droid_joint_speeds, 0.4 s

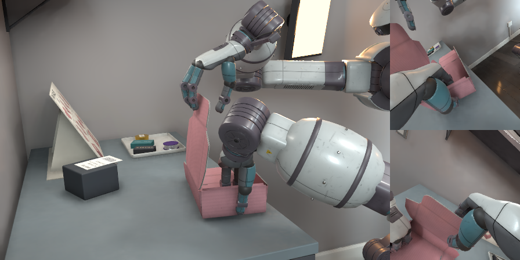R joints 128 18 -68 100 47 -99 68, 799 99 1104, 21 0 -98, 98 2 21, 45, tips 21 25 153, 29 90 155, 6 91 155. L joints 94 45 -39 88 99 -92 -53, 770 252 888, 0 -4 -100, -2 100 -4, 7, tips 22 -49 151, 30 -75 154, 6 -78 153. Torso joints 289. Base. Camera 1026 1145 1283, -18 -96 -22, -98 19 -5

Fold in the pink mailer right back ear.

[0.00, 0.00, 0.00, 0.00, 0.00, 0.00, 0.00, 0.63, 0.000, 0.000, 0.000, 0.000, 0.000, 0.000, 0.000, 0.000, 0.000, -0.06, 0.03, 0.06, -0.05, 0.16, 0.08, -0.09, 1.00, 0.000, 0.000, 0.000, 0.000, 0.000, 0.000, 0.000, 0.000, 0.000, 0.002, 0.000, 0.000, 0.000]
